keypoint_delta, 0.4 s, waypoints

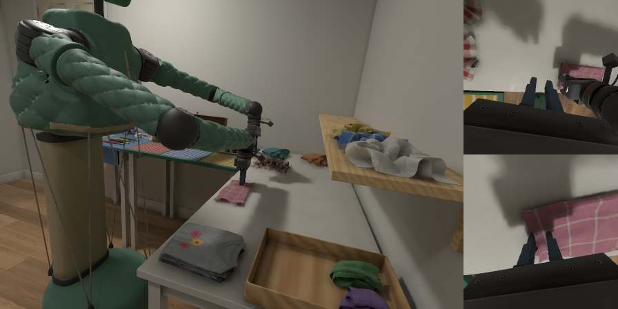R 84 420 1105, 0 100 -2, -25 -2 -97, 22. L 140 287 1235, 8 95 -29, -35 -24 -90, 18. Base. Camera 1213, 2 25 97, 100 -8 0

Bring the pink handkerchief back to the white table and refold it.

R498503493496499488502499510 L500500500 B500500500
